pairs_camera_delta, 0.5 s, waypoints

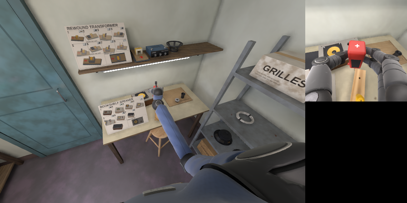R 31 -117 1083, -4 -19 98, 100 -4 3, 35, tips 0 -29 176, 15 29 178, -15 29 178. Base. Head -20 44. Camera 1753, 0 -71 -70

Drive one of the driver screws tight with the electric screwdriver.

position x=-74 y=-69 z=+38 rotation rx=+1.0 ry=-11.4 rz=-11.0 grip=-15 thumb thumb_x=+0 thumb_y=+34 thumb_z=-15 index index_x=+0 index_y=-27 index_z=-10 middle middle_x=+0 middle_y=-28 middle_z=-10 | base forward=+0 left=+0 turn_left=+0.0
